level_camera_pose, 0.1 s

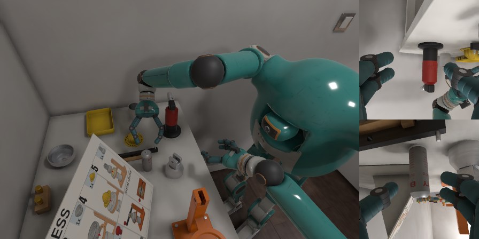R -88 572 493, 6 64 -77, 100 -1 7, 53, tips 0 -36 145, 12 35 146, -12 34 146. L 157 576 465, -46 51 73, -85 0 -53, 64, tips 0 41 146, 12 -40 146, -12 -40 147. Camera 666, 4 68 73, 100 -6 0
R478643373506564423600499507053t500500500i500500500m500500500 L539644366454551573415500447064t500500500i500500500m500500500

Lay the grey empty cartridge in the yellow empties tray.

R478645367506564423600500507046t500507499i500495500m500495500 Lt500501500m500499500
